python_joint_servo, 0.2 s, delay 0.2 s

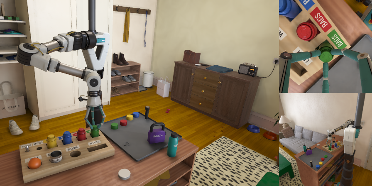R joints 74 76 -99 126 72 -72 -38, 420 -357 104, 0 2 -100, -2 100 2, 30, tips 0 -20 199, 20 11 199, -18 11 199. Torso joints 446. Base. Camera 1262 -1061 738, -56 75 -35, 78 62 8
arm.servo_j([1.288, 1.325, -1.726, 2.194, 1.260, -1.250, -0.667])
arm.gripper.move(0.030)
arm.move_thumb(0.000, -0.020, 0.199)
arm.move_index(0.020, 0.011, 0.199)
arm.move_middle(-0.018, 0.011, 0.199)
torso.move(0.446)
base.move(0.000, 0.000, 0.000)

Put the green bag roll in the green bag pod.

arm.servo_j([1.322, 1.322, -1.702, 2.242, 1.289, -1.304, -0.687])
arm.gripper.move(0.040)
arm.move_thumb(0.000, -0.027, 0.199)
arm.move_index(0.026, 0.014, 0.199)
arm.move_middle(-0.024, 0.015, 0.199)
